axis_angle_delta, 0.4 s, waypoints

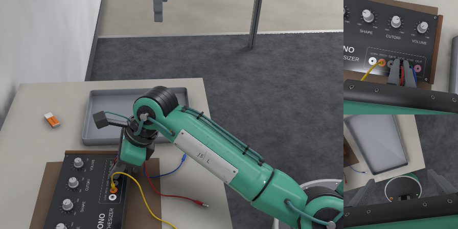R 710 -91 303, 0 0 -100, 0 -100 0, 110. L 779 272 71, 46 4 -89, 9 -100 0, 7. Camera 602 846 732, 7 -76 -64, -100 -9 0

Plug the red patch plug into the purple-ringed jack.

right position: 0.1 0.0 -0.1; rotation: -0.16 0.96 -0.22 0.1
left position: 0.0 0.0 -0.3; rotation: -0.16 0.98 -0.10 0.7; gripper: 1.7
